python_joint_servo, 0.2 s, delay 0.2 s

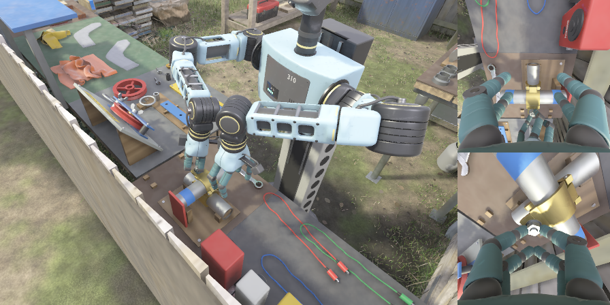R joints 97 9 -93 88 86 -92 16, 475 18 149, 18 -10 -98, 46 89 -1, 14, tips 18 -15 130, 19 15 131, -19 6 127, -19 -7 127. L joints 135 43 -125 110 -61 79 65, 436 175 216, 0 0 -100, 98 18 0, 70, tips 18 43 131, 19 -43 132, -19 -43 131, -19 43 132. Torso joints 691. Base. Camera 714 557 809, -40 -57 -72, -83 55 2
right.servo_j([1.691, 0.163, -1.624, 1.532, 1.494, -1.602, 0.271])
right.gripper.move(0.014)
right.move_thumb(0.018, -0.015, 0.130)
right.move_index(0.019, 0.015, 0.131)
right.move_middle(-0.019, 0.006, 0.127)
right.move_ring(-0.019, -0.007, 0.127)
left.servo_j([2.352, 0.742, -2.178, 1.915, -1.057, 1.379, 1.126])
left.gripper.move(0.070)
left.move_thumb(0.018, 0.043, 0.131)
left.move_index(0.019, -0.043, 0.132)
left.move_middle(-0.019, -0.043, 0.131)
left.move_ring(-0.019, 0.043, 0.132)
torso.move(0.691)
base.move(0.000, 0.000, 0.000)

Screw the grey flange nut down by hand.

right.servo_j([1.673, 0.080, -1.610, 1.372, 1.606, -1.762, 1.256])
right.gripper.move(0.000)
right.move_thumb(0.019, -0.004, 0.126)
right.move_index(0.019, -0.001, 0.124)
right.move_middle(-0.019, 0.001, 0.125)
right.move_ring(-0.019, -0.002, 0.125)
left.move_thumb(0.018, 0.044, 0.131)
left.move_middle(-0.019, -0.044, 0.131)
left.move_ring(-0.019, 0.044, 0.131)
